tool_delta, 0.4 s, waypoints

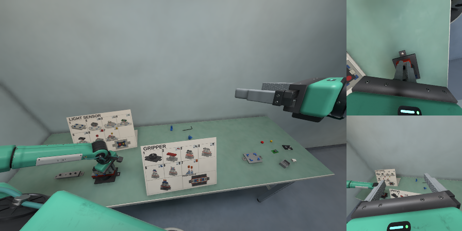R 201 131 256, -51 32 80, 86 11 51, 110. L -370 703 331, -2 100 0, -32 0 -95, 8. Base. Head 15 40. Camera 1638, 0 64 77, 100 0 0

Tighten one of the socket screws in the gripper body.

R500500500500500500500 L500498500500500463515 B500500500
